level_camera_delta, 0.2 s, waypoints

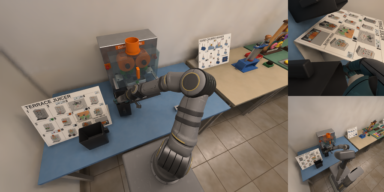R -143 622 468, -7 87 49, -98 2 -18, 81, tips 12 -11 103, 17 91 102, 4 89 105. Base. Camera 786, 0 77 64, 100 0 0

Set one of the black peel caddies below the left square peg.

R496504504499501499492t499523503i500483504m499486501 B500501500
